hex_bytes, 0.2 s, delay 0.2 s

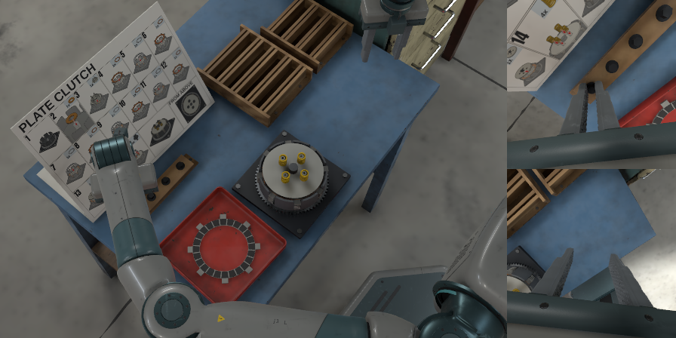R 287 1162 861, 0 100 0, 99 0 11, 60. L -260 1324 550, 0 100 0, 98 0 21, 13. Camera 2140, 0 90 44, 100 0 0

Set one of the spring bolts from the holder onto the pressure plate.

8008008008008008008807FE8017547FB8077F3FFF
